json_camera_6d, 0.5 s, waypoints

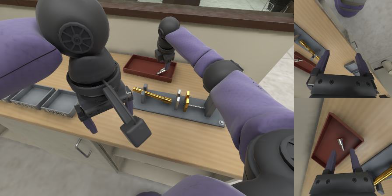R 76 -149 574, 5 36 93, 40 85 -35, 35. L -72 41 271, 0 65 76, -86 39 -33, 68. Camera 423, 0 -64 -77
{"right": {"position": [0.076, -0.149, 0.574], "rotation": [0.915, -0.389, 0.104, 0.400, 0.847, -0.350], "gripper": 0.035}, "left": {"position": [-0.072, 0.041, 0.271], "rotation": [0.512, 0.656, -0.555, -0.859, 0.390, -0.332], "gripper": 0.068}}

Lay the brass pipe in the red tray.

{"right": {"position": [0.055, -0.074, 0.463], "rotation": [0.986, 0.159, 0.055, -0.117, 0.881, -0.458], "gripper": 0.035}, "left": {"position": [-0.072, 0.041, 0.271], "rotation": [0.512, 0.656, -0.554, -0.859, 0.391, -0.332], "gripper": 0.068}}
